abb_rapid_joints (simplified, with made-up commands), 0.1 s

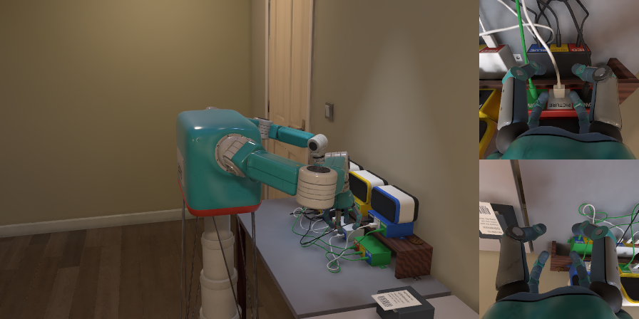R joints 43 84 -45 135 78 -81 11, 347 -331 215, 16 2 -99, 62 78 12, 55, tips 0 -34 123, 34 0 123, 0 34 123, -34 0 123. L joints 62 47 -66 91 67 -79 10, 522 226 134, 18 1 -98, -69 72 -12, 54, tips 0 34 123, 34 0 123, 0 -33 122, -32 0 122. Torso joints 508. Base. Camera -276 -1568 816, 22 94 -27, 97 -23 -1
T_ROB_R: MoveAbsJ [42.9,83.5,-45.4,135.0,78.2,-81.1,10.6], v10, fine, tool0;
T_ROB_R: g_MoveTo 55.2;
T_ROB_R: Set_thumb [0.0,-34.1,123.0];
T_ROB_R: Set_index [34.0,0.0,122.8];
T_ROB_R: Set_middle [0.0,34.4,123.5];
T_ROB_R: Set_ring [-34.1,0.0,122.7];
T_ROB_L: MoveAbsJ [62.5,46.9,-65.9,90.8,67.0,-79.4,10.2], v10, fine, tool0;
T_ROB_L: g_MoveTo 53.8;
T_ROB_L: Set_thumb [0.0,34.3,123.4];
T_ROB_L: Set_index [34.4,0.0,123.4];
T_ROB_L: Set_middle [0.0,-32.9,122.1];
T_ROB_L: Set_ring [-31.9,0.0,121.9];
Set_torso [508.2];
Set_base [0.0,0.0,0.0];

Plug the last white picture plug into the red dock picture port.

T_ROB_R: MoveAbsJ [42.9,83.4,-45.5,134.8,78.2,-81.2,10.5], v10, fine, tool0;
T_ROB_R: Set_thumb [0.0,-35.0,122.9];
T_ROB_R: Set_index [33.7,0.0,122.7];
T_ROB_R: Set_middle [0.0,34.7,123.4];
T_ROB_R: Set_ring [-34.4,0.0,122.7];
T_ROB_L: MoveAbsJ [63.4,47.4,-65.2,91.1,67.9,-80.3,10.0], v80, fine, tool0;
T_ROB_L: g_MoveTo 64.7;
T_ROB_L: Set_thumb [0.0,34.9,123.3];
T_ROB_L: Set_index [34.3,0.0,123.6];
T_ROB_L: Set_middle [0.0,-44.5,122.8];
T_ROB_L: Set_ring [-46.1,0.0,122.9];
